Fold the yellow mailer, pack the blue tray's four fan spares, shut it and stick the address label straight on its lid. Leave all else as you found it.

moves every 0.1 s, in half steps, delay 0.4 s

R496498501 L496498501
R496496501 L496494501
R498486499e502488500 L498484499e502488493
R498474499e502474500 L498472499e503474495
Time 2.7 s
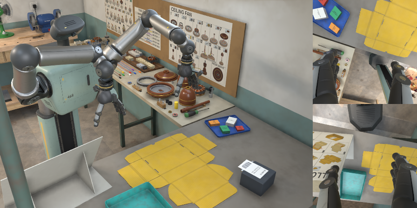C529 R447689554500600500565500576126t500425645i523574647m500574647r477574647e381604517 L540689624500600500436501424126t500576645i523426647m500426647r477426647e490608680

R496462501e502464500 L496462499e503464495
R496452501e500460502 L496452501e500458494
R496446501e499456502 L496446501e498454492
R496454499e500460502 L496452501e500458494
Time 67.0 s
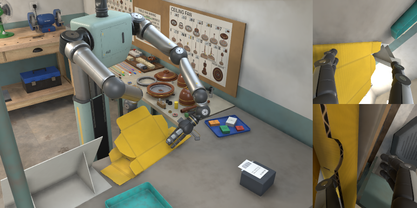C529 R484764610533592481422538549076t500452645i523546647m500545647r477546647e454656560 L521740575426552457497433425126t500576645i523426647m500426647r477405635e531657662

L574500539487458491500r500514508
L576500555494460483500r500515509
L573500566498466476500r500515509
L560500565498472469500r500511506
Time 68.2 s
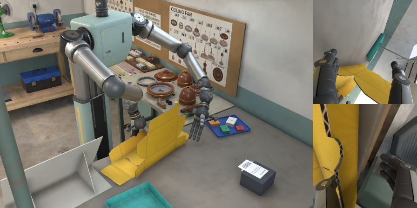C529 R484764610533592480422538549075t500452645i523546647m500545647r477546647e454656560 L556738594474545415516415450126t500576645i523426647m500426647r477426646e542667716

L461506452501516527500
L439504429503528536500
L420500421505538534500
L413492435507544521500
L409490459512546507500
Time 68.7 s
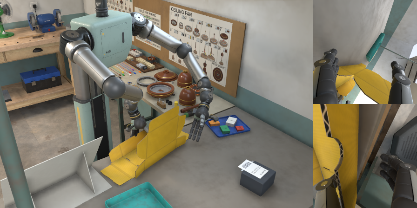C529 R484764610533592480422538549076t500452645i523546647m500545647r477546647e454656560 L553738591469543415519415450126t500576645i523426647m500426647r477426646e542668708

L409496482519544493500
L404512498526540481500r500499500
L411526506528536470500
L426536509524528465500
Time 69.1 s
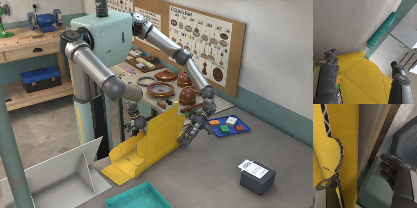C529 R484764610533592480422538549075t500453645i523546647m500545647r477546647e454656560 L536738577437537431520422440126t500576645i523426647m500426647r477426646e536663676

L449534509516520467500r500498500
L465524509509510479500
L473520509501502489500r500493498
Lr500491497
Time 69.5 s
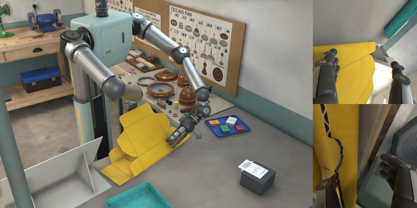C529 R484764610533592480422538549075t500452645i523546647m500545647r477546647e454656560 L517742576429558459489434426126t500576645i523426647m500426647r477428647e534654664

Lr500488496
Rt500504502 L481518505497496505500r500487495
Lr500485494
Lr500484493
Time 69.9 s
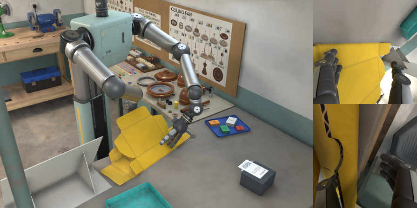C529 R484764610533592480422538549075t500453645i523546647m500545647r477546647e454656560 L514744577437571469472442423126t500575645i523426647m500426647r477434650e534650662

Lr500483493
Rt500505501 Lr500482493
Lr500481492
Lr500480491
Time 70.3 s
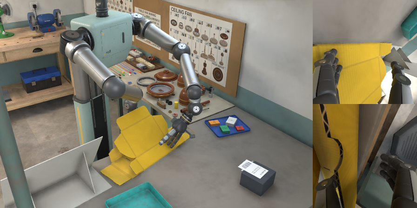C529 R484764610533592480422538549076t500452645i523546647m500545647r477546647e454656560 L513744577437572470471443423126t500575645i523426647m500426647r477433649e534649661

hold
Lr500479490
Rt500505500 Lr500478490
Lr500478489
Lr500477489
Lr500477488
Lr500476488
Lr500475487
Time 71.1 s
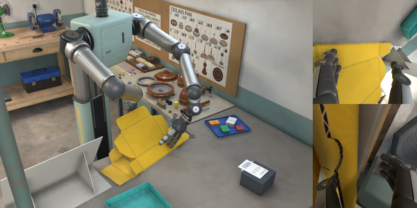C529 R484764610533592480422538549076t500452645i523546647m500545647r477546647e454656560 L513743576437572470471443423126t500575645i523426647m500426647r477430648e534649661

Lr500475487
hold
Lr500474486
Lr500474486
Rt500505502 Lr500473485
L487522514r500473485
Lr500473485
Lr500472485
hold
Lr500471484
hold
Lr500471482
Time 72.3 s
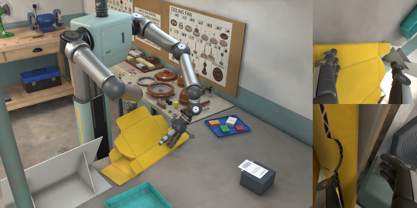C529 R484764610533592481422538549076t500452645i523546647m500545647r477546647e454656560 L513743576437571470472442423126t500575645i523426647m500426647r477429647e534650661

Rt500505501
Lr500471481
Lr500468478
hold
Lr500469478
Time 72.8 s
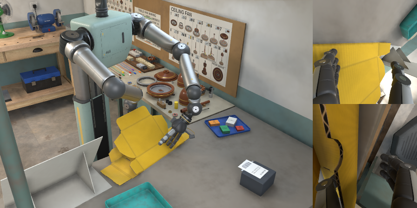C529 R484764610533592481422538549076t500452645i523546647m500545647r477546647e454656560 L513743576437571470472442423126t500575645i523426647m500426647r477428649e534649661

Lr500470479
Lr500472480
Lr500474481
Lr500476482
hold
Lr500478486
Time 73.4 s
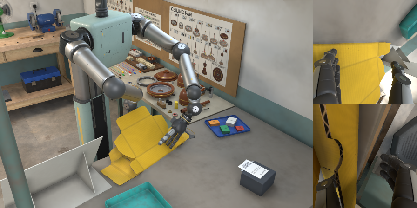C529 R484764610533592481422538549076t500452645i523546647m500545647r477546647e454656560 L512743575437571470472442424126t500575645i523426647m500426647r477427649e534650661

Rt500506500 Lr500480489
Lr500480491
Lr500479491
Lr500478492
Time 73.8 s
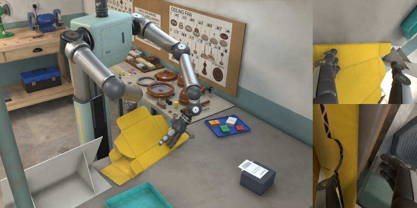C529 R484764610533592481422538549076t500452645i523546647m500545647r477546647e454656560 L512744576437571470472442423126t500575645i523426647m500426647r477429644e534650662

Lm500499499
Rt500505501 Lr500479493
Lr500480494
hold
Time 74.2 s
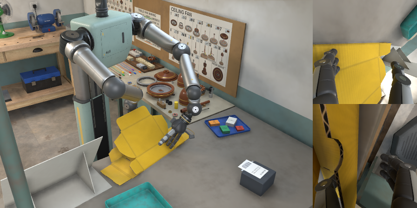C529 R484764610533592481421538549076t500452644i523546647m500545647r477546647e454656560 L512744576437571469472442424126t500575645i523426647m500427647r477429643e534650662

Rt500505502
Lr500476489
Lr500475488
Lr500474488
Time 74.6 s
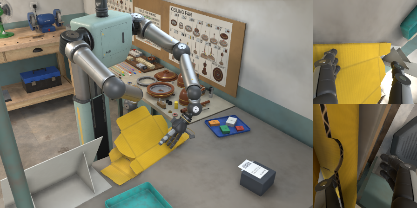C529 R484764610533592481421538549076t500452644i523546647m500545647r477546647e454656560 L513743576437571470472442423126t500575645i523426647m500426646r477430647e534650662

hold
hold
hold
Lr500475486
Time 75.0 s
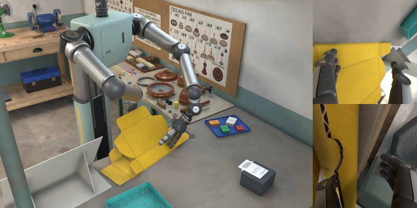C529 R484764610533592481422538549076t500452645i523546647m500545647r477546647e454656560 L513743576437572470471443423126t500576645i523426647m500426646r477429647e534650661

Lr500474486
Lr500474485
hold
Lr500472482
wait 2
